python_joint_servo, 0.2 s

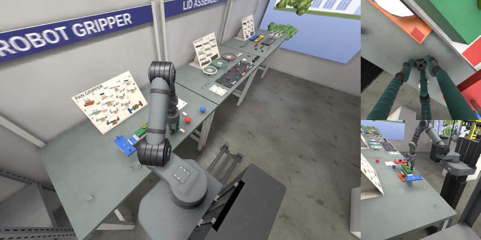R joints -6 60 43 120 -5 20 38, 407 -244 19, 0 0 -100, 100 -10 0, 42. Torso joints 813. Base. Camera -7 113 793, 44 -47 -77, -73 -69 0
arm.servo_j([-0.103, 1.040, 0.747, 2.097, -0.095, 0.343, 0.656])
arm.gripper.move(0.042)
torso.move(0.813)
base.move(0.000, 0.000, 0.000)

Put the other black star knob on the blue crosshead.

arm.servo_j([-0.105, 1.042, 0.755, 2.097, -0.092, 0.333, 0.658])
